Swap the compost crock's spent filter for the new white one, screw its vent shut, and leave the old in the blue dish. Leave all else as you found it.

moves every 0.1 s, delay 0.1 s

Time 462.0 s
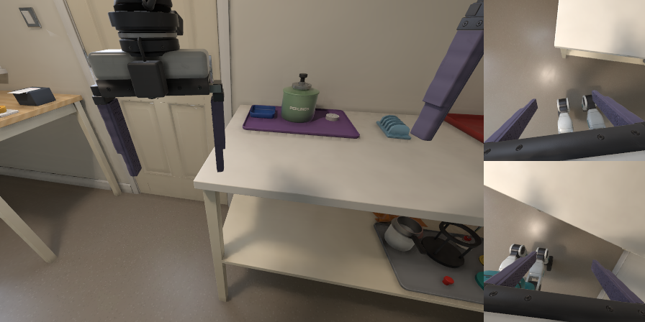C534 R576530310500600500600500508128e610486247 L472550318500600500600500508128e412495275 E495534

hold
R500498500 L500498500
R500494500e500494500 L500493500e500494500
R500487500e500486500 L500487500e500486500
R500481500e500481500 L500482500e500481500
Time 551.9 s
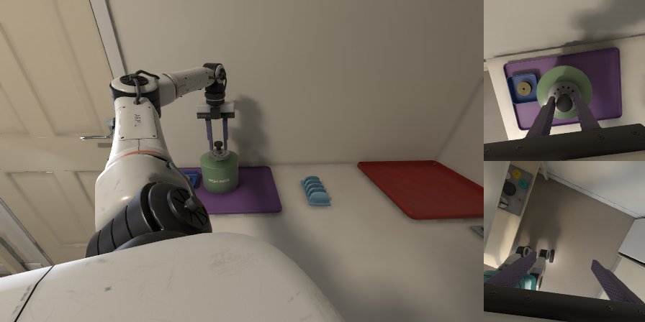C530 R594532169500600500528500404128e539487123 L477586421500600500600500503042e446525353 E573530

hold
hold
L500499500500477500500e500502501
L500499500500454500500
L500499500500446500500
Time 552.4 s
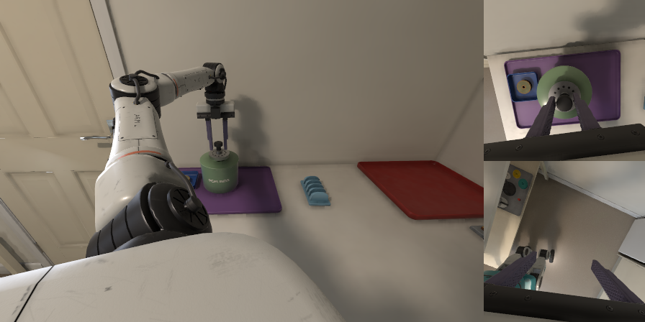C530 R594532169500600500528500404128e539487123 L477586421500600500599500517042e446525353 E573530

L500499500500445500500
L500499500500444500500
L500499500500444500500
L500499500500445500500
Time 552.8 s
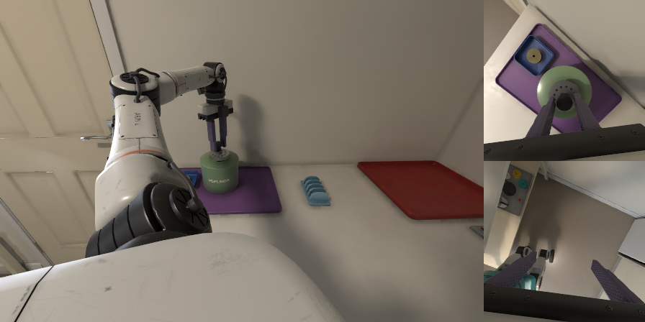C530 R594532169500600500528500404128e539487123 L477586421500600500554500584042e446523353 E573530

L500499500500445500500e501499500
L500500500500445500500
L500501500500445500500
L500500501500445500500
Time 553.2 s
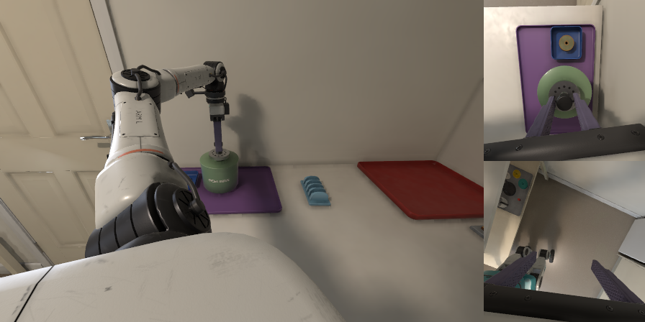C530 R594531169500600500528500404128e539487123 L477585421500600500474500597042e447522353 E573530

L500500500501444500500
L500500500501444500500
L500499500500445500500
L500500500500445500500
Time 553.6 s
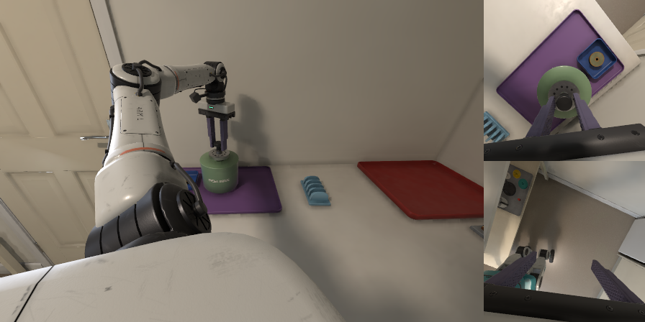C530 R594531169500600500528500404128e539487123 L477585421500600500411500545042e447519352 E573530

L500500500500445500500e500497499
L500500500500445500500
L500500500500445500500
L500500500500444500500
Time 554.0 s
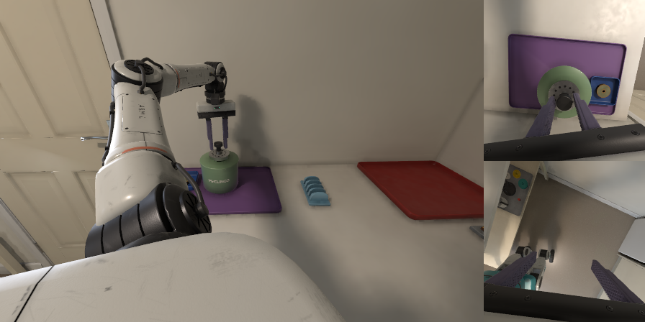C530 R594532169500600500528500404128e539487123 L477586421500600500411500455042e449517352 E573530

L500500500500444500500
L500500500500445500500
L500500500500445500500
L500500500500445500500
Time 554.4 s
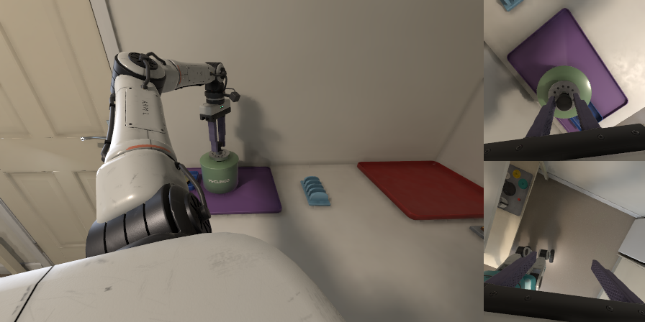C530 R594532169500600500528500404128e539487123 L477586421500600500464500407042e450515352 E573530

L500500500500445500500
L500500500500445500500e505494499
L500500500500449500500
L500500500500468500500
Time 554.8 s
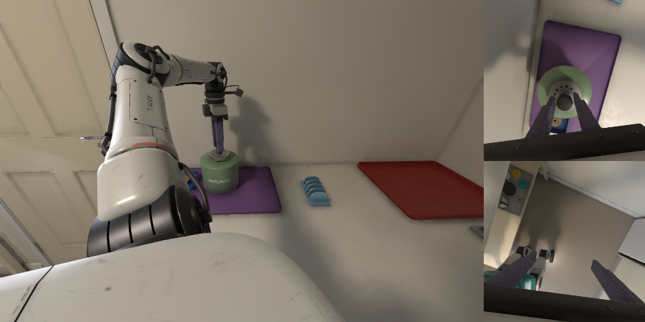C530 R594532169500600500528500404128e539487123 L477586421500600500554500416042e453510351 E573530

L500500500500488500500
hold
L500500500500501500482
hold
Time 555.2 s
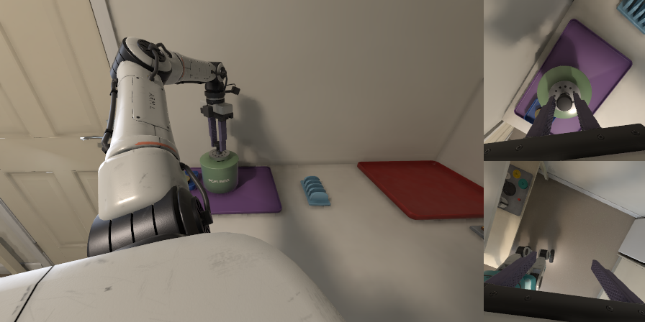C530 R594532169500600500528500404128e539487123 L477586421500600500569500428042e453510351 E573530

hold
hold
hold
hold
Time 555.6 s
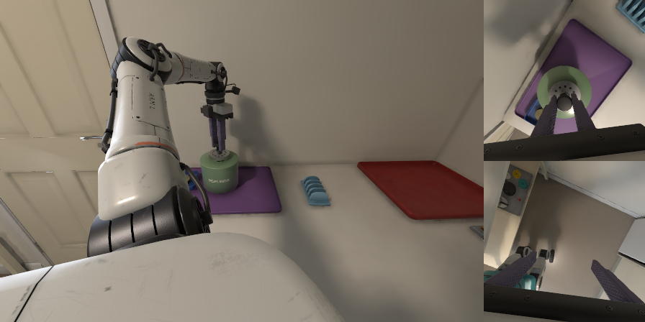C530 R594532169500600500528500404128e539487123 L477585421500600500569500427032e453510351 E573530

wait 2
L500501500500523500500
L500501500500546500500
L500502500500555500500
L500503500500555500500
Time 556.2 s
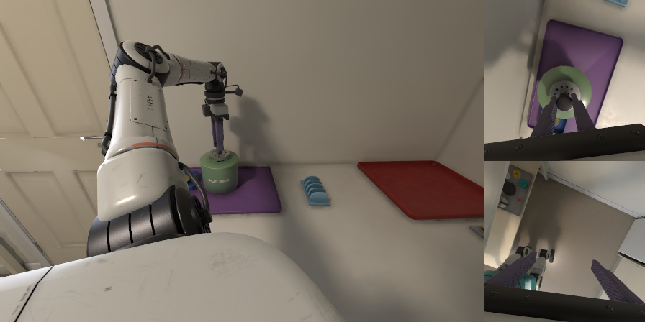C530 R594532169500600500528500404128e539487123 L477586421500600500531500405032e452511351 E573530

L500503500500555500500
L500503500500556500500
L500503500500556500500
L500503500500555500500e494511502
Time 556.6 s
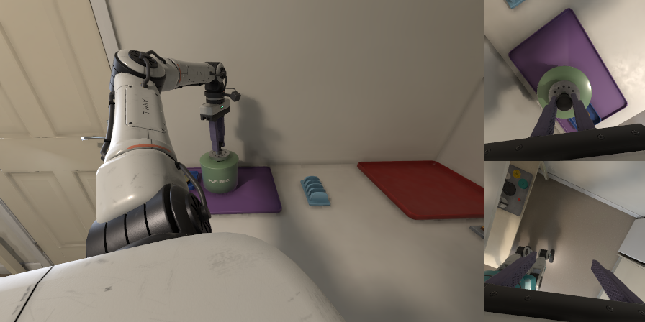C530 R594532169500600500528500404128e539487123 L477586422500600500450500414032e450514352 E573530

L500503500500555500500
L500503500500556500500
L500503500500556500500
L500503500500555500500
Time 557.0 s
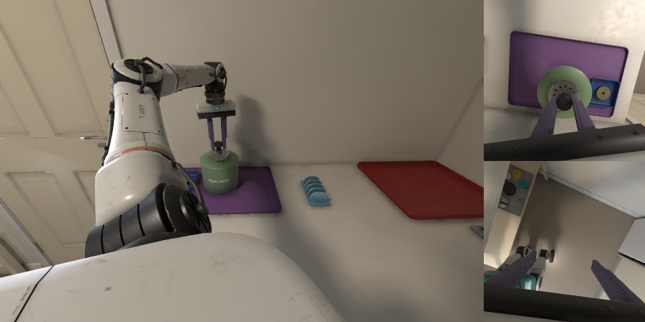C530 R594532169500600500528500404128e539487123 L477586421500600500402500479032e448518352 E573530

L500503500500555500500
L500503500500556500500
L500503500500556500500
L500503500500555500500
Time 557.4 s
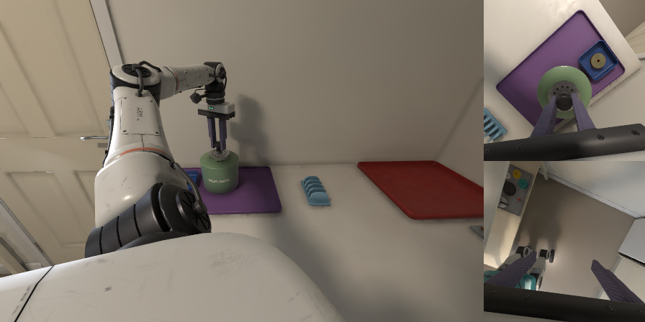C530 R594532169500600500528500404128e539487123 L477586421500600500419500559032e447520353 E573530

L500503500500555500500
L500503500500556500500
L500503500500556501500
L500503500500555501500
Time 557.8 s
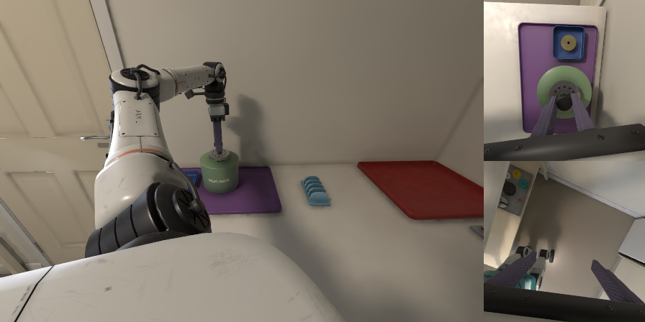C530 R594532169500600500528500404128e539487123 L477586421500600500490500599032e446522353 E573530

L500503500500555500500
L500503500500556500500
L500503500500556500500e498507501
L500503500500555500500
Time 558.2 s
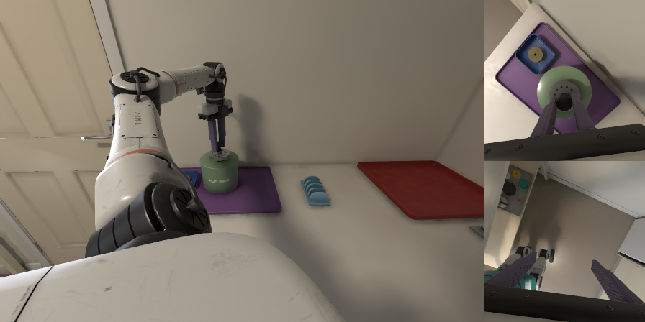C530 R594532169500600500528500404128e539487123 L477586422500600500567500574032e446523353 E573530

L500503500500555500500
L500503500500552500510
L500503500500533500500
hold
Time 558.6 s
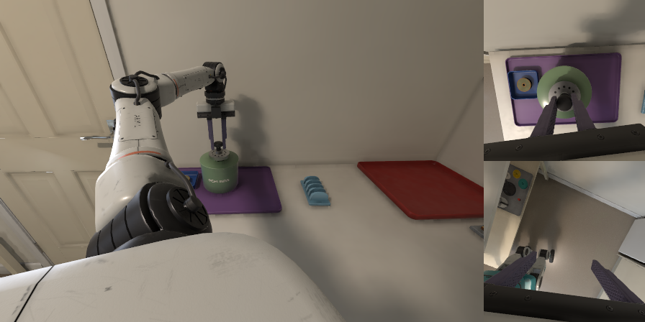C530 R594532169500600500528500404128e539487123 L477586422500600500600500507032e446525354 E573530

hold
hold
hold
L500500500500500500500
hold
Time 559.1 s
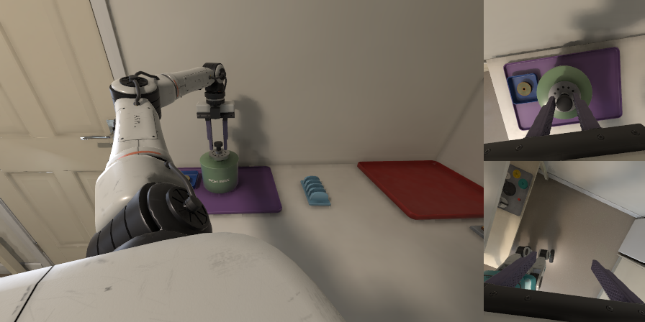C530 R594531169500600500528500404128e539487123 L477586421500600500600500503042e446525353 E573530

hold
L500499500500477500500
L500499500500453500500
L500498500500445500500
L501498500500445500500
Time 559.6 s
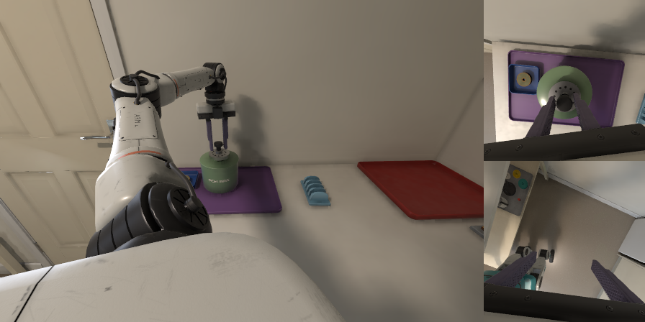C530 R594531169500600500528500404128e539487123 L477586421500600500593500536042e446524353 E573530

L500499500500445500500e500499500
L500500500500444500500
L500500500500444500500
L500499500500445500500
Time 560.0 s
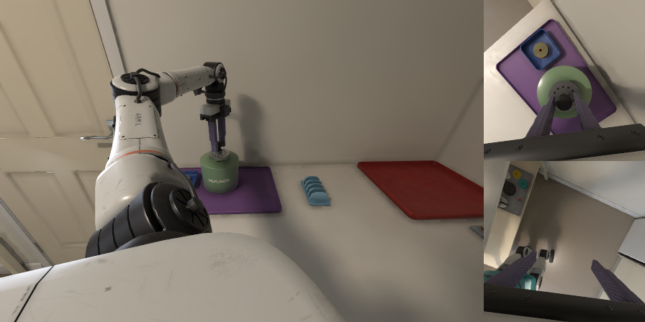C530 R594532169500600500528500404128e539487123 L477586421500600500536500593042e446524353 E573530

L500499500501445500500
L500500500501445500500
L500501500500445500500
L500500500500444500500e501499500
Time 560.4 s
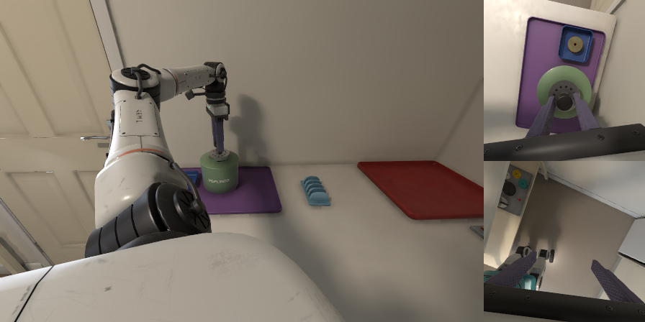C530 R594532169500600500528500404128e539487123 L477586421500600500455500589042e447521353 E573530

L500500500500444500500
L500500500500445500500
L500500501500445500500
L500500500501445500500
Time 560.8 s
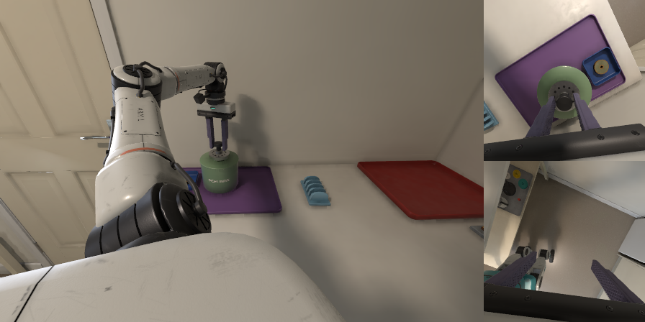C530 R594531169500600500528500404128e539487123 L477586421500600500403500526042e448520353 E573530

L500500500501445500500
L500500500500445500500
L500500500500445500500
L500500500500445500500
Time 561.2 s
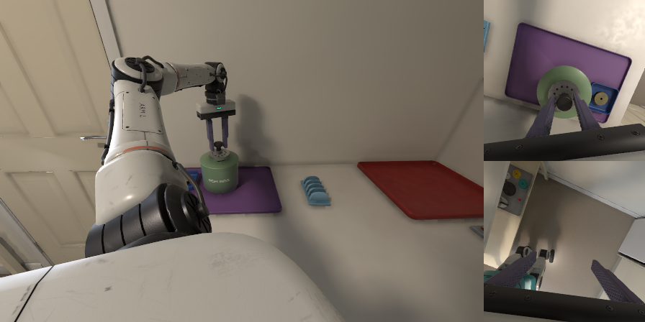C530 R594532169500600500528500404128e539487123 L477586421500600500416500446042e449517352 E573530

L500500499500444500500e502496499
L500499500500444500500
L500500500500445500500
L500500500500445500500
